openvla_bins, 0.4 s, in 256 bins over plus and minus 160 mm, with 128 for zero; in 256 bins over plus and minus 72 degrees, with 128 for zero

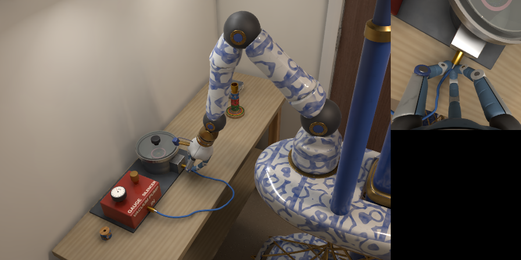R -13 132 1446, -29 65 70, 49 -53 69, 3, tips 0 -17 147, 1 3 146, -8 -1 148. Base. Camera 1066, -9 -76 -64

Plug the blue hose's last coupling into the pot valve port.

135 130 125 128 128 128 21 128 128 128 128 128 128 128 128 128 129 128 128
